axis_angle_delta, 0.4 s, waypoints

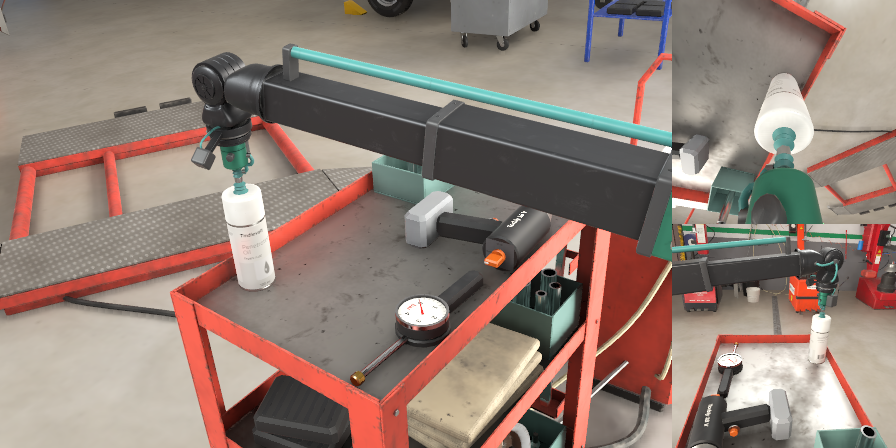R 657 727 980, 0 0 -100, 20 98 0, 40. Camera -344 645 1468, 87 -6 -49, -12 -99 -9

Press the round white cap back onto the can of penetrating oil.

position: 0.0 0.0 1.2; rotation: -0.71 0.69 -0.16 0.4
